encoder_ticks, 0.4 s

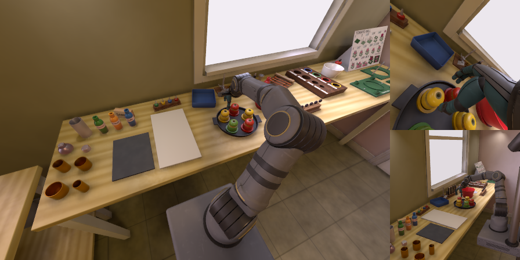R joints -105 -31 -124 93 -36 35 15, 521 -251 123, 0 0 -100, 92 -39 0, 59, tips 13 3 104, 20 75 106, 6 75 105. Torso joints 494. Base. Camera 13 132 613, 61 -24 -76, -36 -93 0
855,1700,642,3103,1638,2443,2219,59,13,3,104,20,75,106,6,75,105,494,0,0,2048

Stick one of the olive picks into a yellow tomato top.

856,1700,642,3103,1638,2443,2219,59,13,3,104,20,75,106,6,75,105,494,-12,-51,2048
